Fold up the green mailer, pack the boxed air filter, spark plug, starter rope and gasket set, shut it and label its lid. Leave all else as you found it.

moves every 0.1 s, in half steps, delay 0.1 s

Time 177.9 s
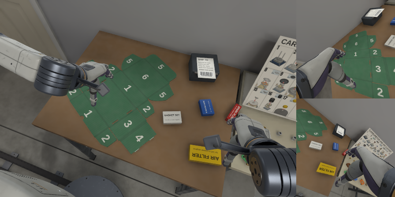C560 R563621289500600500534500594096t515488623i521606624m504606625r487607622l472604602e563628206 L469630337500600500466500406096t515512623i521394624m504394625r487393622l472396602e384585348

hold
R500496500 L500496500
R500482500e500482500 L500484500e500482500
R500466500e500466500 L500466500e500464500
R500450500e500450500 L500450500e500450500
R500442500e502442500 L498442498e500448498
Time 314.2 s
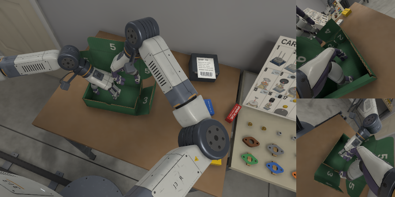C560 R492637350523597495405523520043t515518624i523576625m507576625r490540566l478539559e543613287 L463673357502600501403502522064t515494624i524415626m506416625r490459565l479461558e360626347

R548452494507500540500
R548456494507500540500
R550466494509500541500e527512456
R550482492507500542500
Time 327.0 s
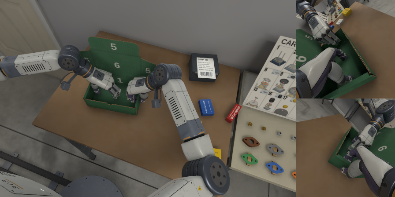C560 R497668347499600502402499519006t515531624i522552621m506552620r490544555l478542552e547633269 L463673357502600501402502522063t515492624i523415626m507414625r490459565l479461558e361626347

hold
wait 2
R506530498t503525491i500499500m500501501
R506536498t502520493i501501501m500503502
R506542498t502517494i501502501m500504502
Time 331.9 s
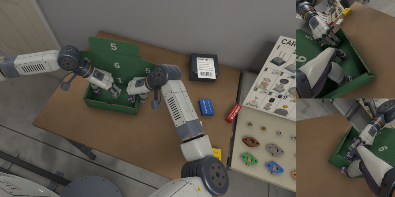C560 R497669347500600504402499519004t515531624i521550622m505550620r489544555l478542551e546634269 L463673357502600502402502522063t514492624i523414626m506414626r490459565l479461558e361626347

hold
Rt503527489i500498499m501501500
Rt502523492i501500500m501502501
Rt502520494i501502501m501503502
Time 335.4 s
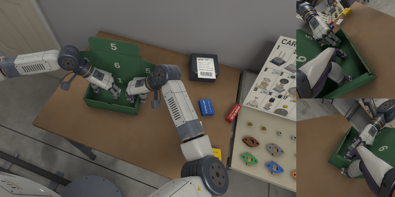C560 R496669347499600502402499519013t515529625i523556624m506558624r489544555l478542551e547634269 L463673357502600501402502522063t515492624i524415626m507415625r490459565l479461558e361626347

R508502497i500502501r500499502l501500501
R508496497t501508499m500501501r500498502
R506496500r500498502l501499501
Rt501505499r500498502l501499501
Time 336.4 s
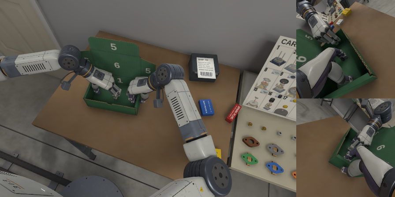C560 R498667346497600501402497521009t515533625i523557625m506558624r490541559l478540554e548633269 L464673357502600501403502522063t515493624i524416626m506415625r490459565l479461558e361626347

hold
R500504504t500501499i500503500m500503500r500500502l500500501
R500498504t500493500i501511501m500511501r500498503l501499503
R500492504t500486500i501517501m500516501r501498504l500499504
R500478504t500486500i500515500m500514500r500498504l501499504
R500466504498500498500m500508500r500500502l500500502
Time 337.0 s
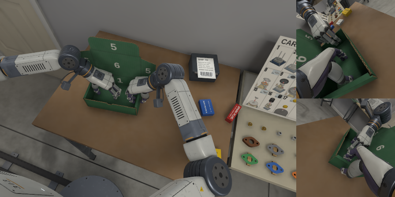C560 R497666346497600500402497521026t515527625i524567626m506568625r490540562l479539557e548632269 L464673357502600501403502522063t515493624i524415626m507415625r490459565l479461558e361626347

R500458504498500496500r500500502l500500502
R500458504l500500501
R500460504500500496500r500501502
R502460504
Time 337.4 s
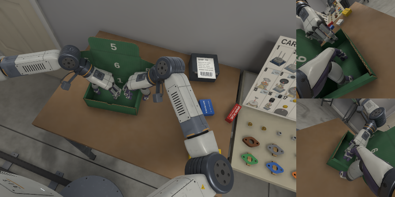C560 R497659346498600499402499521043t515518624i523576625m506576625r490539565l478539560e548629271 L464673357502600501403502522063t515493624i524415626m507415625r490459565l479461558e361626347

R502474504
hold
hold
hold
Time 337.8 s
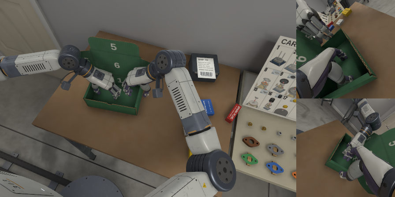C560 R497653346500600500402500521043t515518624i523576625m506576625r490540566l478539560e549627272 L464673357502600501403502522063t515493624i524415626m507415625r490459565l479461558e361626347

R523506484500514498500t500488500i500512500m500512500 L496494502
R545508464500530496500t500484500i500516500m500516500 L496462502
R562508449502540496500i500514500m500514500 L500430502
R562506445504542498500 L502412498i500499500r500500501l500500501
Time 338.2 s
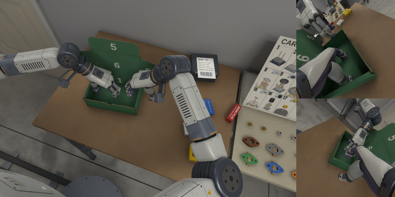C560 R503654343501600499405501532068t515506624i524589625m506589625r490540566l478539560e552627267 L463669358502600501403501522063t515492624i524415626m506414626r490459565l479461558e360625347

R560506445504540498500 L500414496
R558508449502540496500e537474405 L494422500500498500500e497460510
R558508451502540496500 L476448504500484498500e468468503
R558506449502540496500 L452472508502468494500
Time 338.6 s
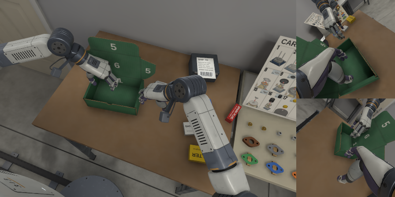C560 R515655332504600501418502557076t515502624i524592625m506592625r490540566l478539560e560624248 L463653357502600501402502521063t515492624i524414626m506414626r490459566l479461559e360618349

R558506447502540496500 L436488505501460492500
R556504449502540496500 L432490505503458490500
R558508451502540496500 L436492505501458490500
R560508451502540496500 L438492507501458492500
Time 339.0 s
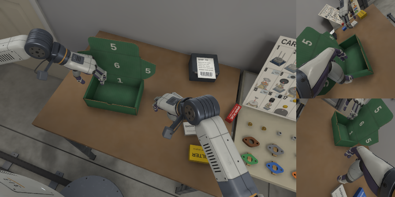C560 R526656322507600501436503577076t515502624i524592625m506592625r490540566l478539560e564617230 L451650359507600504400507495063t515492624i524414626m506414626r490459566l479461559e346615346

R562508449502540496500 L436490507503458492500
R560506447504540496500 L436490507503456492500
R556506447504540496500 L436490505503458492500
R558506449502540496500 L438492505501458492500
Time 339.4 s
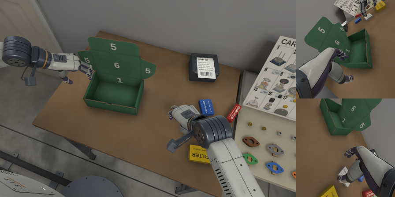C560 R538657312510600501460503591076t515502624i524592625m506592625r490540566l478539560e565605213 L439648360512599508407514467063t515492624i524414626m506414626r490459566l479461559e331614339

R560508451502540496500 L438492505503458492500
R560508449502540496500 L436492505503456492500
R560506449502542496500 L436490505503456492500
R558506449502540496500 L436490505501458490500
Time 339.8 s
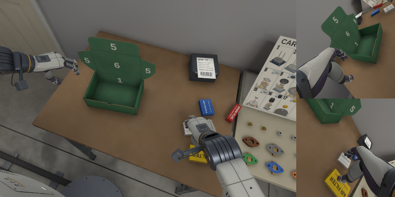C560 R551659301512599499489502599076t515502624i524592625m506592625r490540566l478539560e561586200 L425646361514598515423521439063t515492624i524414626m506414626r490459566l479461559e317612328

R560506449502540496500 L438490507501458490500
R556506451502538496500 L440492507503460492500
R538504469502526498500 L462494503502472496500
L484498501
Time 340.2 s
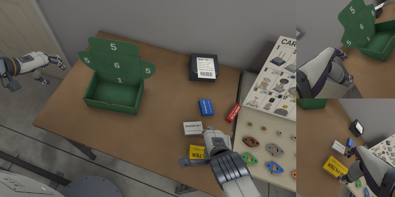C560 R561659293514599497512501599076t515502624i524592625m506592625r490540566l478539560e558578196 L415644362516597520441526424063t515492624i524414626m506414626r490459566l479461559e311610322

R504502500
hold
hold
hold
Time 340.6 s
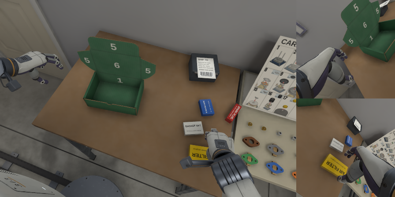C560 R562660293514599497514501599076t515502624i524592625m506592625r490540566l478539560e557576195 L415644363515597520443525422063t515492624i524414626m506414626r490459566l479461559e310609321

L498500498
R498498498 L498500498
R498498496 L498500496
hold
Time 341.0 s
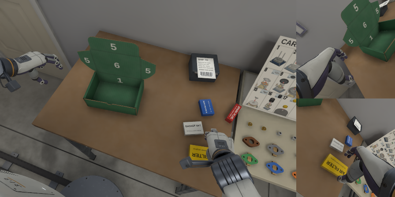C560 R561659292514599497514501599076t515502624i524592625m506592625r490540566l478539560e557576195 L414644362515597520443525422063t515492624i524414626m506414626r490459566l479461559e310609321

hold
R500500500
hold
R500502500t500506500i500495500m500495500
R498516500500502500500
